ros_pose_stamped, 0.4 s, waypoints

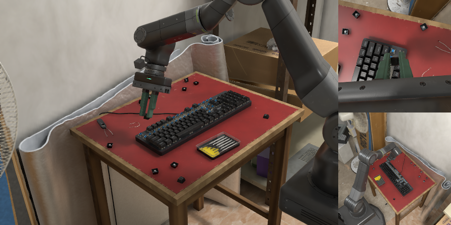R 591 224 98, -13 47 -87, 96 29 1, 15. Base. Camera -246 918 710, 63 -60 -49, -71 -71 -5
pose: {position: {x: 0.5910, y: 0.2240, z: 0.0978}, orientation: {x: -0.574, y: -0.779, z: -0.155, w: 0.199}}
gripper: {position: 0.0154}
base: {forward: 0.0000, left: 0.0000, turn_left: 0.000}

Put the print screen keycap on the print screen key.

pose: {position: {x: 0.5904, y: 0.0590, z: 0.1157}, orientation: {x: -0.655, y: -0.714, z: -0.170, w: 0.183}}
gripper: {position: 0.0130}
base: {forward: -0.0001, left: 0.0002, turn_left: 0.000}
